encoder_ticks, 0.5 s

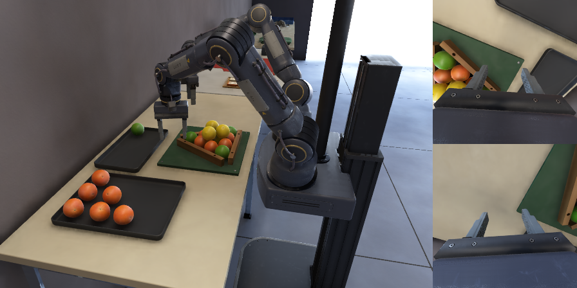R joints 12 33 12 84 -29 66 -18, 523 -281 111, 0 0 -100, -49 87 0, 68. L joints -7 34 17 93 -31 65 -35, 475 104 121, 0 -1 -100, 95 31 -1, 68. Torso joints 516. Base. Camera 116 1043 628, 19 -86 -48, -98 -22 1
2183,2421,2188,3001,1713,2802,1838,68,1973,2435,2237,3110,1700,2787,1649,68,516,0,0,2048

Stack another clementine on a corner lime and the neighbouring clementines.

2183,2421,2188,3001,1713,2803,1839,68,2148,2471,2231,2982,1680,2811,1311,68,516,0,0,2048
